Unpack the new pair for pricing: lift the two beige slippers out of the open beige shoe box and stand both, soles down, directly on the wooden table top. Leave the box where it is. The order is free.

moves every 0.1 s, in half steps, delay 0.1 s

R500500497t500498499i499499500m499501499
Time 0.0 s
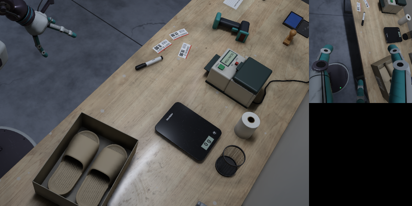C555 R457732465558578523535502406119t500431623i559534623m441534623e390643438

Rt500488494i495497501m489506494
Ri481489505m483510489
Ri481489504m483510488
Rt500497498i481489503m487508488
R499498496i481489500
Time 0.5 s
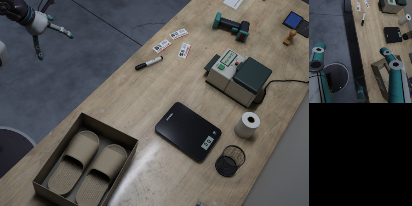C555 R457732465558578523535502406119t500420618i543525627m425543613e390643438

Ri481489499
Ri481489497m498501498
Ri482489495
Ri482490493
Ri483490492
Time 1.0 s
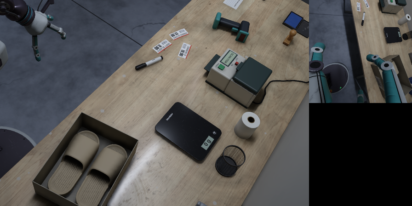C555 R457732465558578523535502406114t500420617i516510624m421546609e390643438

Ri484491490
Ri485491489
Ri486492488
Ri487493487
Ri489494486
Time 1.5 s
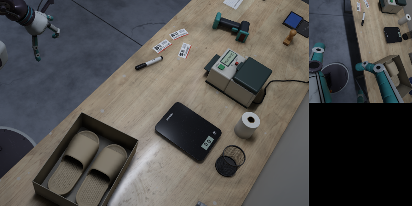C555 R457732465558578523535502406107t500420617i492495608m421546609e390643438

R499500496i492496488
R498500494i495497490
Rt500499500i498499492
Ri499499493
Ri500500494
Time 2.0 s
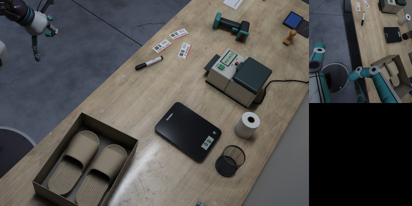C555 R457732464558578523535502406114t500419617i484491591m421546609e390643438

R507502492500502500500t500499499i500500493
R527512473498506497500i500500493
R551524451495512494500i501500494
R560532429494516492500i501500494
R560536416493518490500
R553538407490518490500
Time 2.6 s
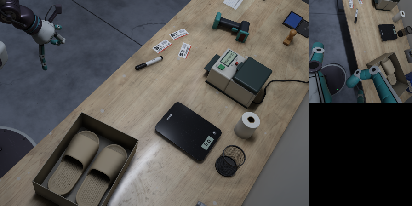C555 R467737455563577515526497404114t500418616i485491582m421546609e402646438

R547540401489516491500
R550540402489516491500i500500499
R554540404489514491500
R555538405487512492500
R556538407487510492500
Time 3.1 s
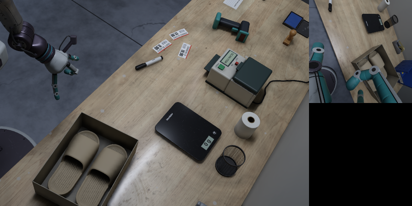C555 R479746434569573500514488402114t500418616i485491580m421546609e417652433

R556538407487510492500
R556538407487508492500
R556538407485508493500
R555538410485506493500
R555538410486506495500
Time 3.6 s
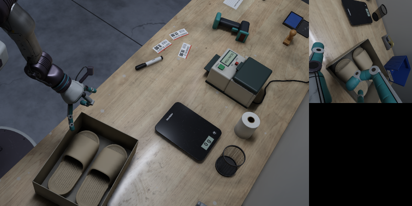C555 R495756412572568487505476403114t500418616i485491580m421546609e431665423

R554538411486504495500
R553536414485504496500
R548534420486502495500
R541528430488502497500
R532522442490502497500
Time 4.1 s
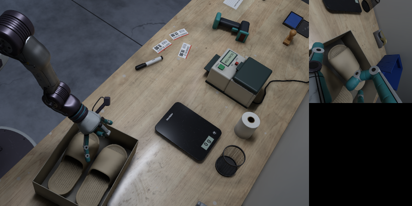C555 R510766392574563476500464407114t500418616i485491580m421546609e440680413

R524516458492500499500
R515510469
R507504482497500500500
hold
hold
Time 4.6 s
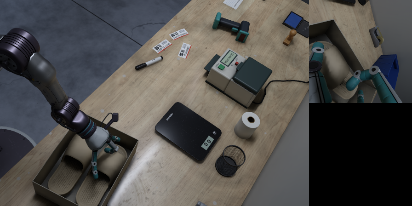C555 R516770382574561472500459409114t500418616i485491580m421546609e443688409

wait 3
R494498499
R493498500
hold
hold
R499502498
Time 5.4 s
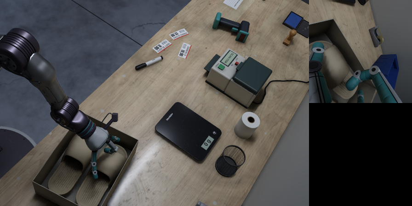C555 R516770382574561472500459409114t500418616i485491580m421546609e443688409

R504530502
R508560507500498497500
R506570508
R502562503
R498546501
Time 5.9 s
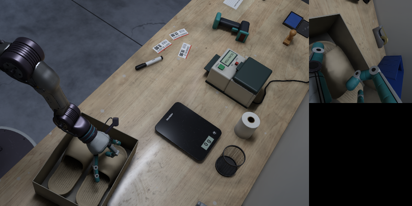C555 R518782383575561473500459409114t500418616i485491580m421546609e447700408

R496530501
R496516501
hold
hold
hold
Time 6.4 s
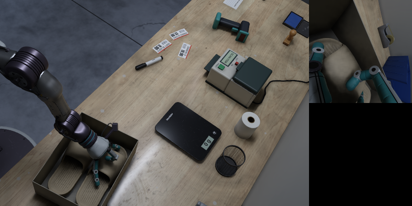C555 R518788383575560473500459409114t500418616i485491580m421546609e447704408

Rt500518507m509495508
Rt500524509m515492511
Rt500522508m517490512
Rt500520504m518490510
R498498497t500523502m518489508
Rt500525502m519489507
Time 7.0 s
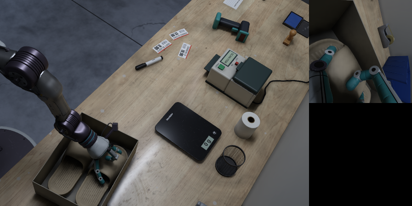C555 R518787384575560473500459409090t500438624i485491580m434538619e447704408

Rm519489506
Rm519489505
Rm519489505
Rm519489504
hold
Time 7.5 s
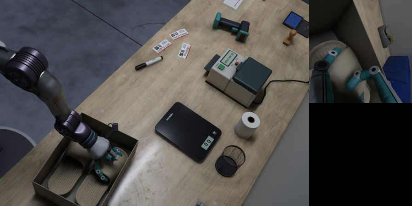C555 R518788383575560473500459409075t500447626i485491580m446531622e447704408

hold
R493468500
R491436501
R490414500
R492406499
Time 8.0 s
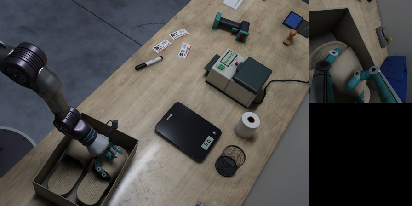C555 R517782384575560473500459409069t500449626i485491580m452528623e446698408

R494406499
R494410499
R496422498
R496436498
R496462498
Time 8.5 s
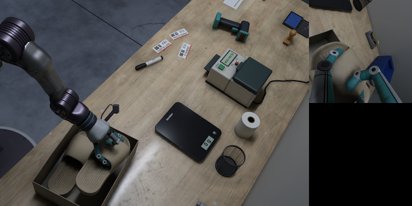C555 R516758384575560473500459409066t500451627i485491580m454527624e439678411

R496484498
hold
Rm509495501
R498498504500498500500m510494501
R506498535499492498500m511494501
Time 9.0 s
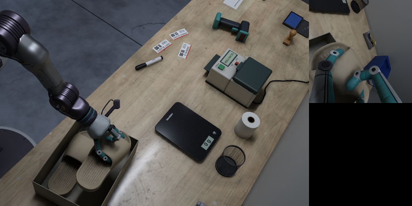C555 R516754384575560473500459409065t500452627i485491580m454526624e438677412

R515496571499484498500
R524494597499480498500m510494500
R528494609498476497500
R528494613498476497500
R527494614498476497500
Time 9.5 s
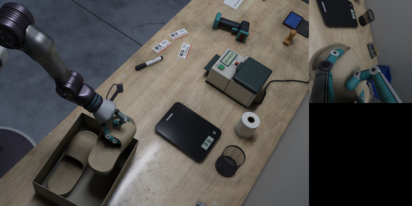C555 R522754405580559484514457411061t500453627i485491580m459524623e441677422

R528492613499476496500
R528492613499476496500
R527494614499476496500
R527496614499476496500
R528500613500478497500
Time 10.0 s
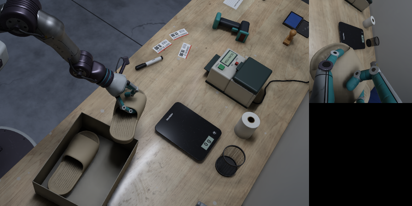C555 R530752435583556501530456416060t500453627i485491580m460523623e443680435

R528504613500478497500
R527512612499478496500
R526520610499480496500
R524534604500482497500
R522550595500484497500
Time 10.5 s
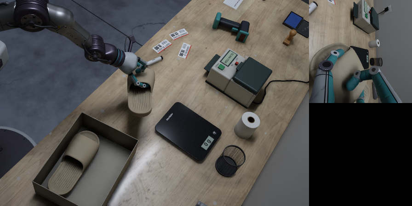C555 R538756464583554516544454423060t500454627i485491580m460523623e447691447

R515574568500488497500
R507594540500492497500
R499596516
R496586501
R496566495
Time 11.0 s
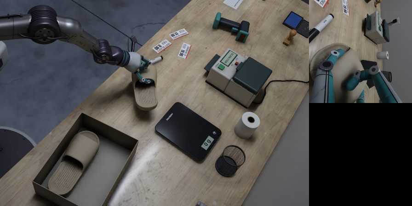C555 R541775477582552522549454426060t500454627i485491580m460523623e450710452

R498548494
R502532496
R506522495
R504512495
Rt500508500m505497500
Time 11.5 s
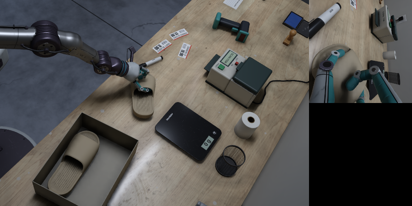C555 R542788477582552522549454426056t500457627i485491580m462522623e450725452

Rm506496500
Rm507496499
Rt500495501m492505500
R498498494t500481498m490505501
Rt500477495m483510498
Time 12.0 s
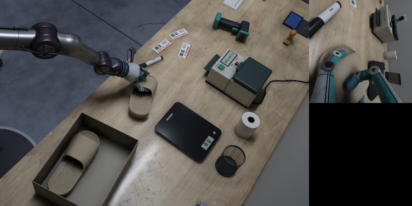C555 R542788478582552522549454426054t500458627i485491580m464521623e450725452

Rt500476492m482511496
Rt500489496m482511494
Rt500497500m482510493
Rt500497500m486508493
Rt500497501m489506494
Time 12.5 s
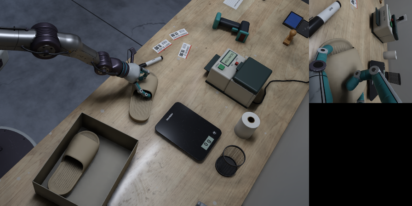C555 R542788477582552522549454426091t500432622i485491580m438536619e450725452

Rm492505495
Rt500499501m494504497
Rm495503497
Rt500501499m495503497
Rt500497497m495503496
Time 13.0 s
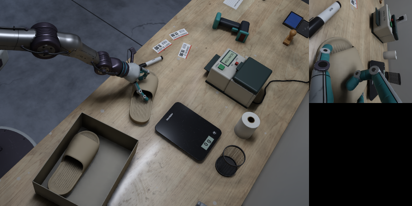C555 R542788477582552522549454426103t500430623i485491580m425543612e450725452

Rt500494496m495503496
Rt500496498
Rt500504502
Rt500512505
Rt500513506
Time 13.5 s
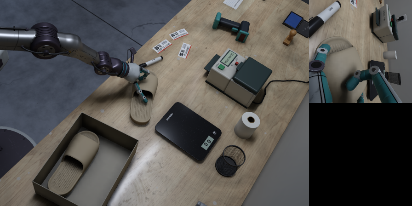C555 R542788477582552522549454426109t500428621i485491580m419547607e450725452

Rt500513505
Rt500510503
Rt500502501
Rt500492497
Rt500483493
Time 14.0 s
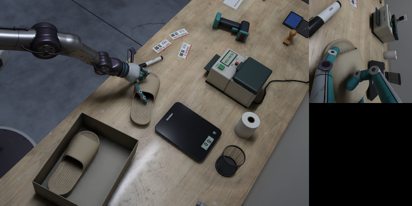C555 R542788477582552522549454426099t500443627i485491580m419547607e450725452

R498492497t500481491
R498462497t500493496
R496430495t500497498
R489410481500502500500t500498499
R477408462500506503500t500495498
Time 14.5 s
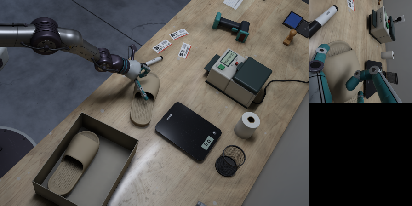C555 R542779477582552522549454426110t500427620i485491580m419547607e451711451

R464426437500510507500t500495498
R453450418500514510500
R447472407500516510500t500498499
R445484404500516510500
R445494401500518510500
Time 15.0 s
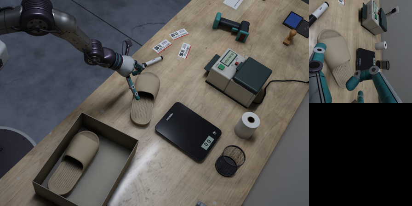C555 R532765459581557513544457421114t500421618i485491580m419547607e447688443

R444498400501520512500t500498499
R443500398501520512500
R443500398500520510500t500498499
R443502398501522509500
R443502398503524510500
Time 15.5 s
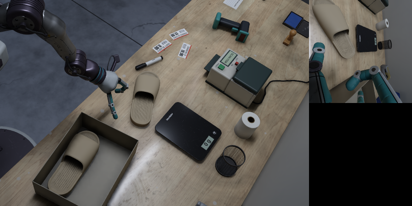C555 R519765437577564502535460415115t500419617i485491580m419547607e444680435

R443502398503524510500
R443504398503524510500
R444506400503524510500
R445508401503524510500
R448512409503524508500
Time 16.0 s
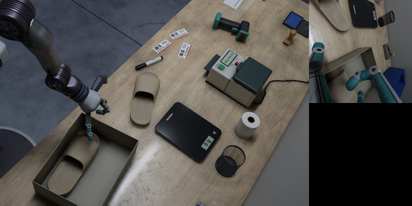C555 R505766413570570488520465408115t500418616i485491580m419547607e439675423

R453516418503522508500
R460516432502518506500
R468514449501514504500
R480508470
hold
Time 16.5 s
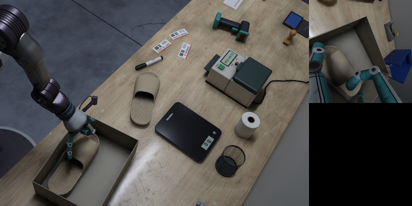C555 R494770394563575478505468405115t500418616i485491580m419547607e437675413

hold
hold
R498524497501500502500
R498552497
R498564497502502499500
